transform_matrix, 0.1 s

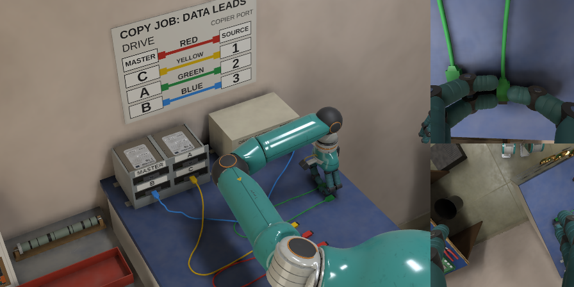R 334 -163 324, 0 0 -100, 0 100 0, 126, tips 0 -75 146, 12 74 147, -12 74 147. L 524 92 -1, 0 0 -100, 90 43 0, 9, tips 0 14 129, 12 -12 130, -12 -12 130. Base. Camera -852 406 1290, 78 -1 -63, -4 -100 -4
right matrix: -1.000 0.002 0.001 0.334 0.002 1.000 0.003 -0.163 -0.001 0.003 -1.000 0.324; gripper: 0.126; thumb: 0.000 -0.075 0.146; index: 0.012 0.074 0.147; middle: -0.012 0.074 0.147
left matrix: -0.427 0.904 -0.002 0.524 0.904 0.427 0.004 0.092 0.005 0.000 -1.000 -0.001; gripper: 0.009; thumb: 0.000 0.014 0.129; index: 0.012 -0.012 0.130; middle: -0.012 -0.012 0.130
base: 0.000 0.000 0.000

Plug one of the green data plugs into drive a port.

right matrix: -1.000 0.002 0.000 0.334 0.002 1.000 0.002 -0.163 0.000 0.002 -1.000 0.324
left gripper: 0.000; thumb: 0.000 0.001 0.121; index: 0.012 -0.001 0.125; middle: -0.012 -0.001 0.125
